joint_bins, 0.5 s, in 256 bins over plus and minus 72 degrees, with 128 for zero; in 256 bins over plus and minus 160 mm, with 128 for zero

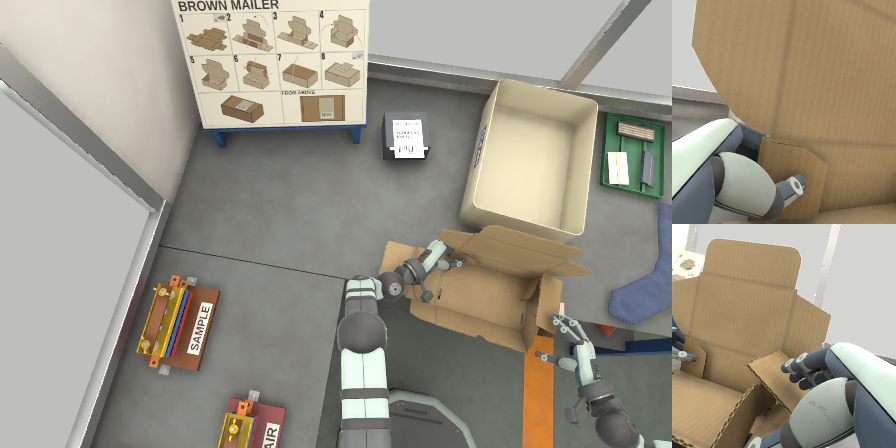R joints 92 53 18 133 -73 30 -88, 443 -148 898, 46 63 -62, 86 -16 48, 79, tips 12 -6 104, 18 85 106, 3 85 105, -10 86 102. L joints 85 11 5 61 -70 23 -2, 604 41 861, 10 -93 -35, -93 3 -36, 2, tips 15 -35 101, 19 -51 106, 4 -48 105, -11 -45 102. Torso joints 708. Base. Camera 304 302 1827, 32 6 -94, 17 -98 0

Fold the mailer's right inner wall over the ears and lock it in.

88 126 164 128 110 138 109 255 128 124 127 128 131 127 128 131 128 128 132 128 128 128 128 128 128 128 128 0 128 128 128 128 128 128 128 128 128 128 128 128 128 128 128 128
